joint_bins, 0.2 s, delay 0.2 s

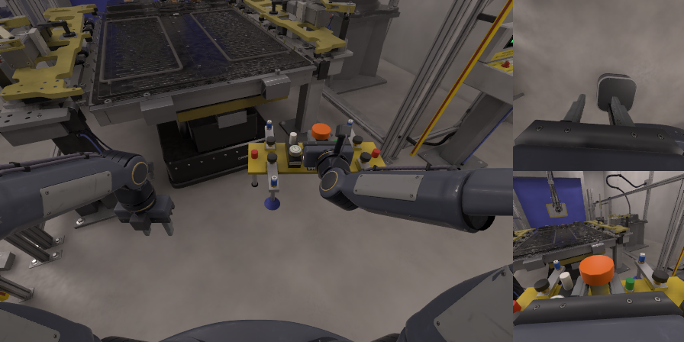R joints -16 15 -3 124 23 -42 -35, 566 -166 1209, 99 1 -17, 1 -100 0, 30. L joints -9 7 -8 119 -23 57 13, 358 250 1067, 0 0 -100, 0 -100 0, 48. Torso joints 591. Base. Head 0 46. Camera 55 -1 1605, 69 0 -73, 0 -100 0

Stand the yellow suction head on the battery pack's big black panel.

128 128 128 128 128 128 128 0 128 128 128 128 128 128 128 112 128 127 143 143 128 128
